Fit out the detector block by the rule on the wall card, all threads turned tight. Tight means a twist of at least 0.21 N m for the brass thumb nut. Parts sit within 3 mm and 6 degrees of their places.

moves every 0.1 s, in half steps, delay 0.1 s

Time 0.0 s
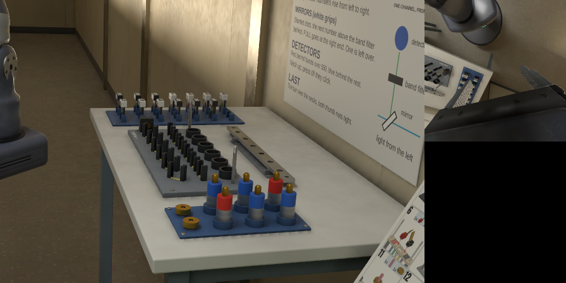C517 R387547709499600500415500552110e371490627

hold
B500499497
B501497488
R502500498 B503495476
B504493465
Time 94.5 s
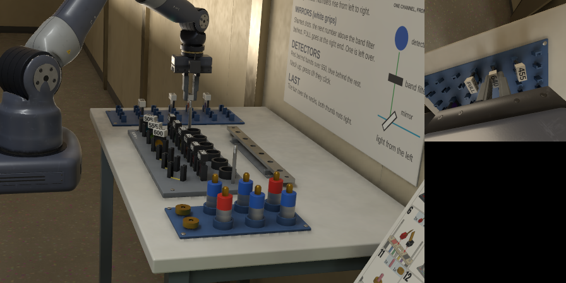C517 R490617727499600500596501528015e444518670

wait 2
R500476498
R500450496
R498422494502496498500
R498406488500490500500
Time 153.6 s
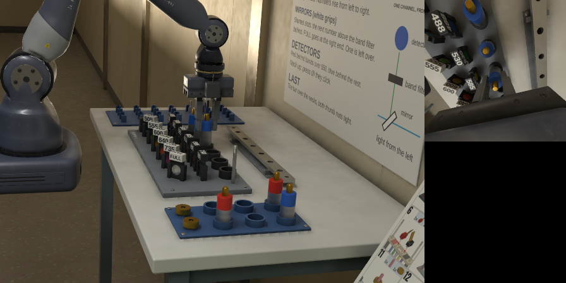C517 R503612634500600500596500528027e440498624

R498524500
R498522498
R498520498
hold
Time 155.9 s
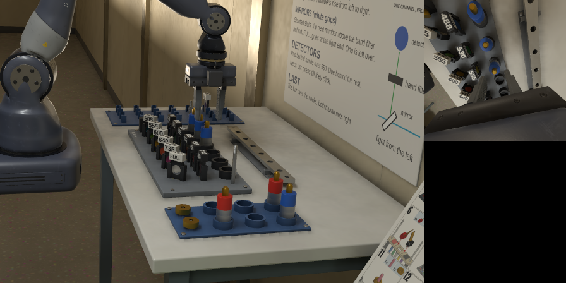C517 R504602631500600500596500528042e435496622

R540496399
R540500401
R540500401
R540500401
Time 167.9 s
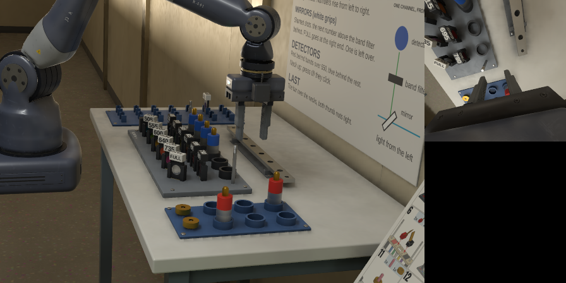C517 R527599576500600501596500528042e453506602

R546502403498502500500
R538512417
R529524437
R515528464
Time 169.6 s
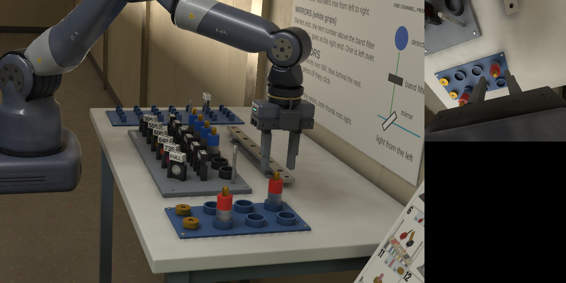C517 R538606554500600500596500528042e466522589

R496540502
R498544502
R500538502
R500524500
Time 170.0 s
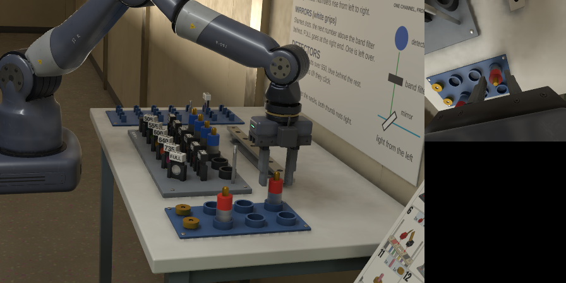C517 R538615554500600500596500528042e467524588

R498512500
hold
hold
R498498500500500500460
R498498500500500500460
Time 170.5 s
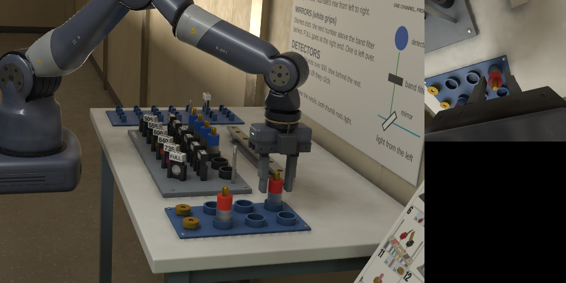C517 R538617554500600500596500528042e468526587

R498498500500500500462
hold
hold
hold
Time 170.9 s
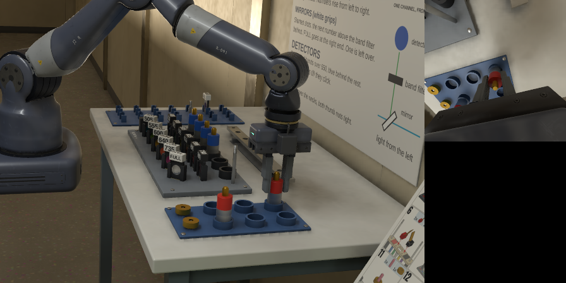C517 R538617554500600500596500528027e468526587

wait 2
R498478502
R498454502
R498424500
R496406502
R488402518
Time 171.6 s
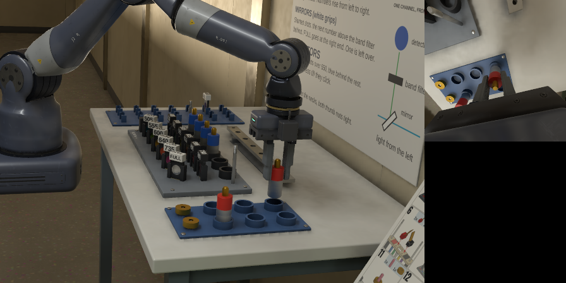C517 R538608554500600500596500528027e466523588

R481416538
R465448563
R454478583
R450494593
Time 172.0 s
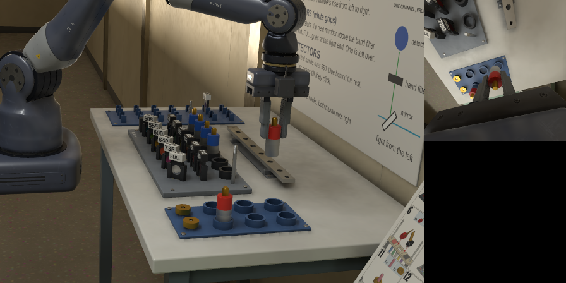C517 R534591562500600500596500528027e459513594

R452498591
R450498593
R448498595
R450498591
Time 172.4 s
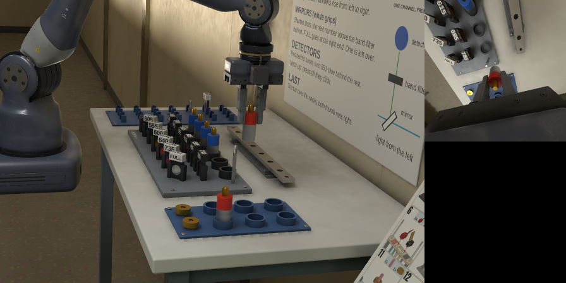C517 R523591582500600500596500528027e448503605

R452504591
R458530577
R469558557
R485570528
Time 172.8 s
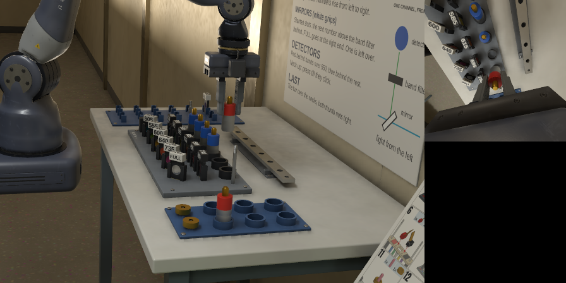C517 R513594601500600499596501528027e439497613

R494568510
R498550500
R498530498
R498514498
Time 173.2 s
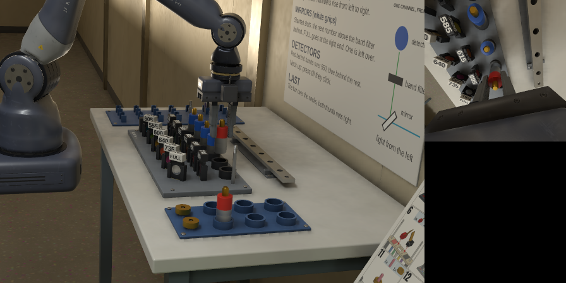C517 R511608605499600500596501528027e444500613

hold
R500498500
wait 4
R500498498
hold
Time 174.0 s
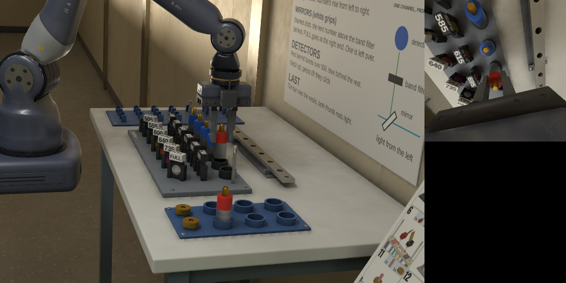C517 R511610605499600500596501528027e445500613

hold
hold
R498504500
R500508502
R500508502
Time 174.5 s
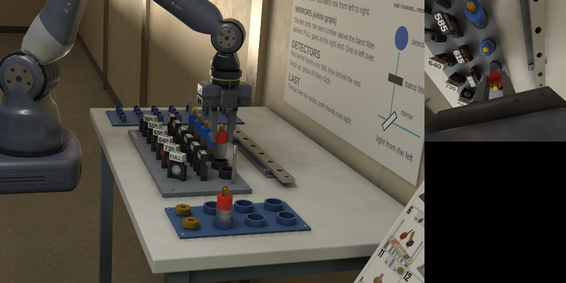C517 R511610605499600500596501528027e445500613

R500510500
R498514500
R498516500
R498520500
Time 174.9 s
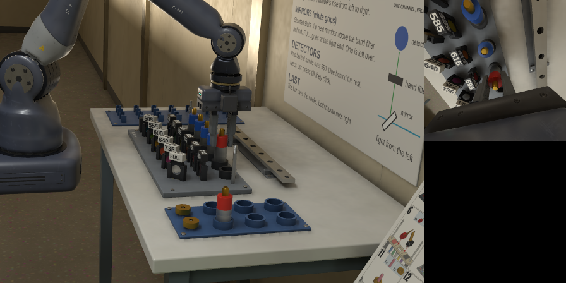C517 R511612605499600500596501528027e447501613

R498524500
R498524500
R498522498
R498522498
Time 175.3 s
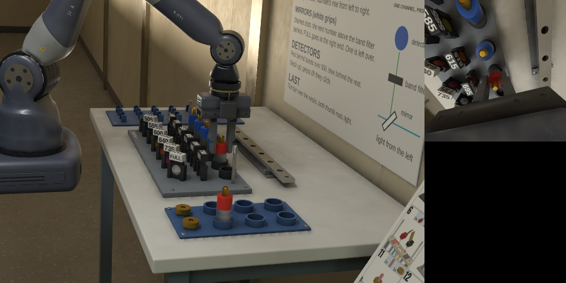C517 R511616605500600500596500528027e449502613

R498522498500500500500
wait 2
R498508498
R498498498
R498494498
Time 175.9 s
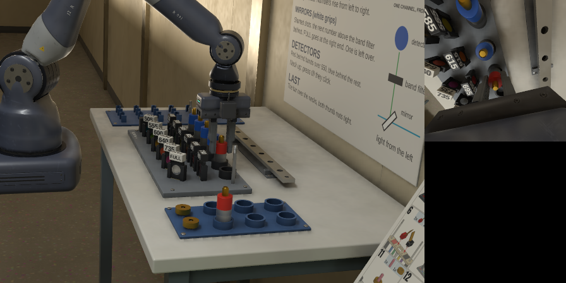C517 R511616605500600500596500528027e449502613

hold
hold
R498496498500500500515
R498498498
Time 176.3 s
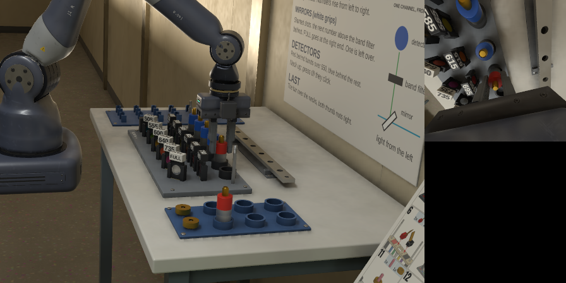C517 R511616605500600500596500528027e448502613

R498500498
hold
hold
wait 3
R500474500
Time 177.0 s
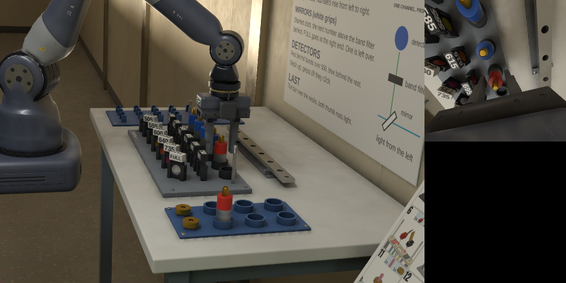C517 R511616605500600500596500528042e448502613

R500448496
R500426480
R499420458
R500444426
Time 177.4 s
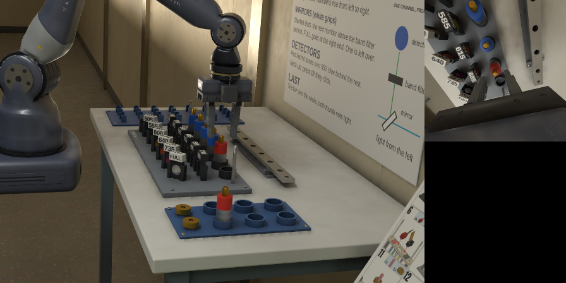C517 R512604602500600500596500528042e443499613

R502478398
R501498386
R501500386
R501502386
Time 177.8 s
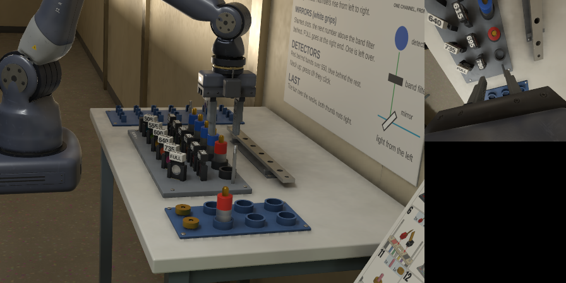C517 R512599580500600501596500528042e442499606

R501500386
R501500386
R499500386
R499500386
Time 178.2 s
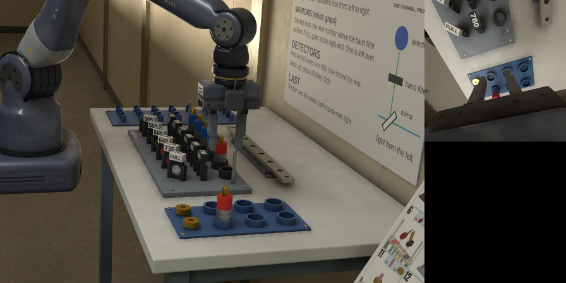C517 R512599556500600501596500528042e446504595

R502502390
R502512404
R500524424
R499528456
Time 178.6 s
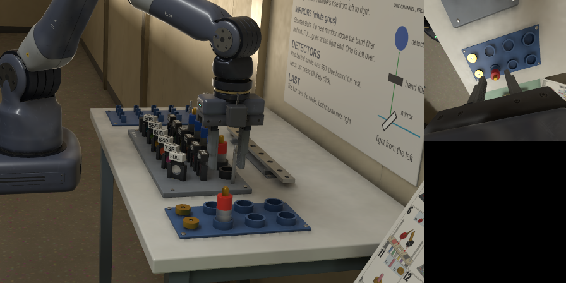C517 R513601533500600501596500528042e450512582

R500524484498500500500
R500514500
hold
R498500502
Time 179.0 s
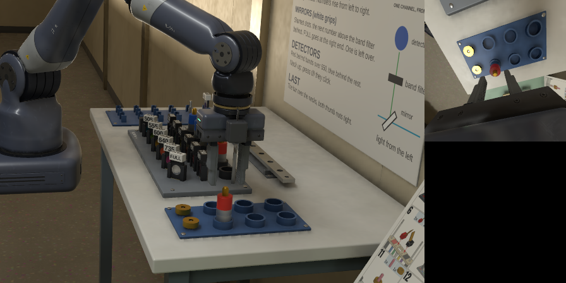C517 R513606529500600500596500528042e452516578

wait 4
R498498502
hold
hold
hold
R500512502
R502528502
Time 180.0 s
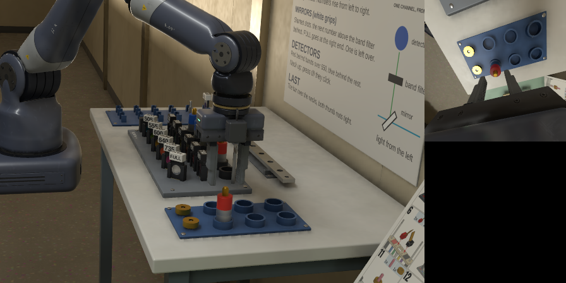C517 R513606529500600500596500528042e452515579

R500542502
R498548502
R498538502
R500524502
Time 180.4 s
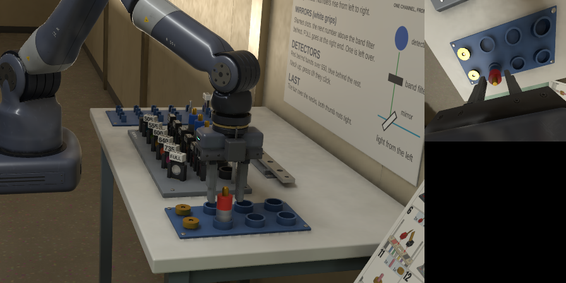C517 R513615530500600500596500528042e454518577

R500512502
hold
R498498500
R498498500500500500460
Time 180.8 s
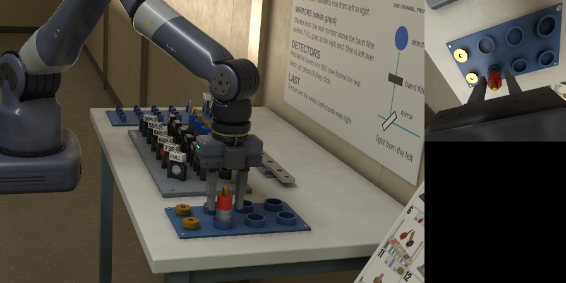C517 R513618530500600500596500528042e455519576

R498498500500500500460
R500498500500500500461
hold
R498498502
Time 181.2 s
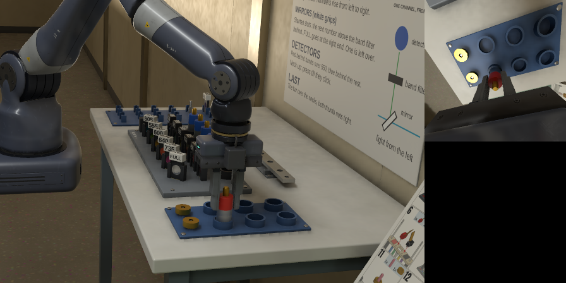C517 R513618530500600500596500528027e455519576

R498498502
hold
hold
R498476500
R498450500
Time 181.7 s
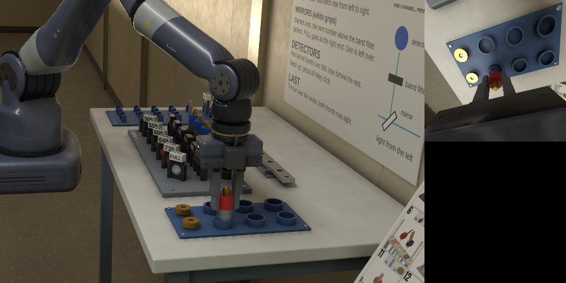C517 R513617530500600500596500528027e455519576

R498422502
R498404506
R501402524
R501418550
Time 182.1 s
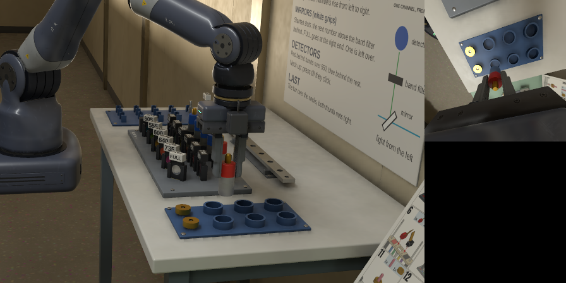C517 R513600530500600500596500528027e451514579

R504448580
R502480600
R502496608
R502498608
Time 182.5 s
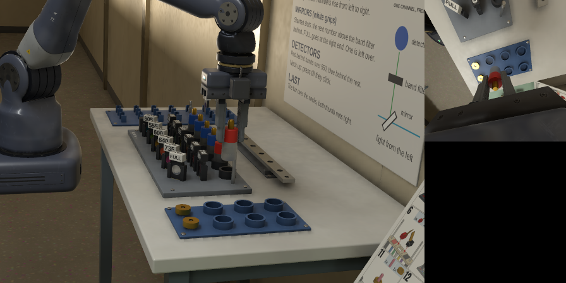C517 R514591548500600500596500528027e447506590

R504500610
R504500608
R502498608
R502502608
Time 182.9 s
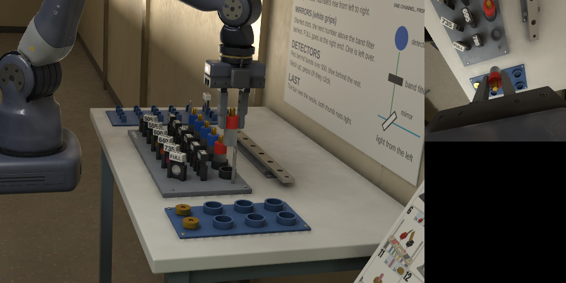C517 R515591572500600500596500528027e443501601

R502528594
R502554570
R501570540
R500572514
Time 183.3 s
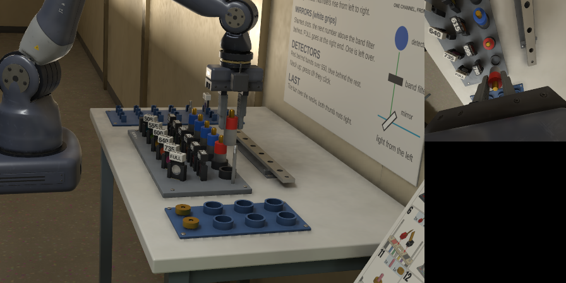C517 R516599590499600500596501528027e443500608

R498556500
R498532498
R498512500
R498502500
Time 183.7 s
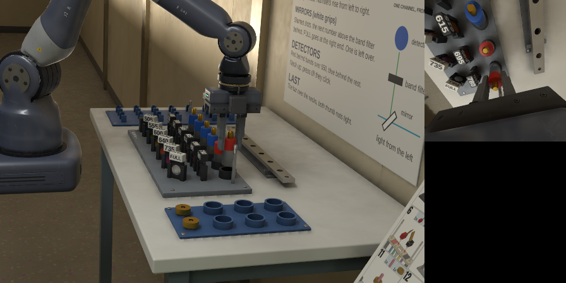C517 R516610591499600500596501528027e449503607

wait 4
R500498498
hold
hold
hold
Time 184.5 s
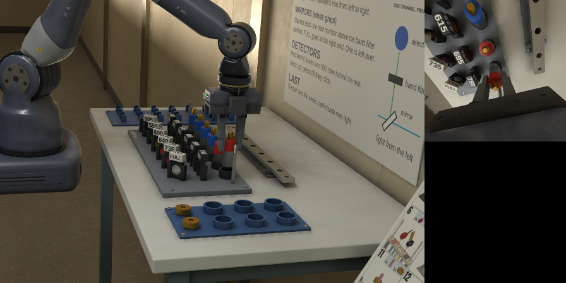C517 R516610591500600500596500528027e449503607

R498504500
R498510500
R498518502
R500522502
R500526500
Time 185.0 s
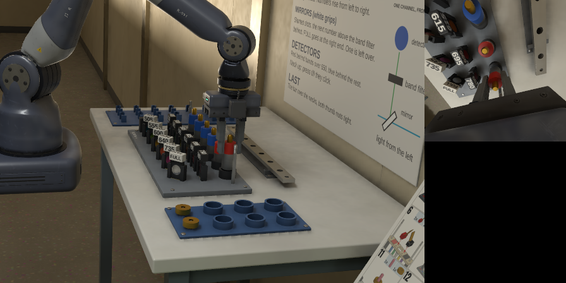C517 R516612591500600500596500528027e450504607

R498526500
R498522500
R498520500
R498522500
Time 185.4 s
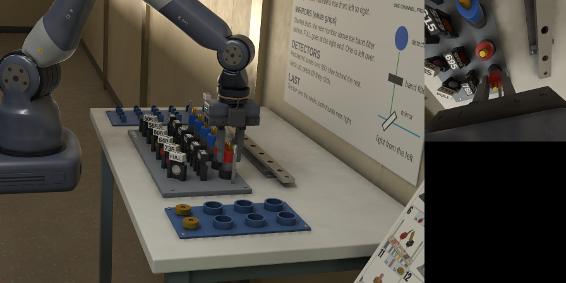C517 R516616591500600500596500528027e452505606

hold
hold
R498508500
R498498500
R498494500
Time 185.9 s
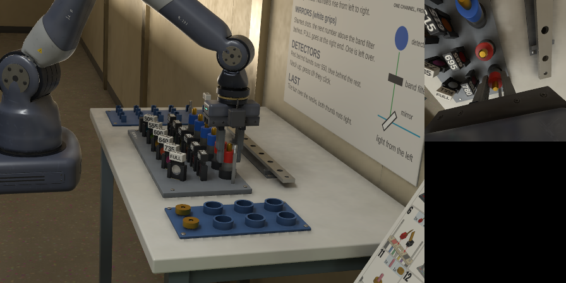C517 R516616591500600500596500528027e452505606

hold
hold
R498498498500502500515
hold
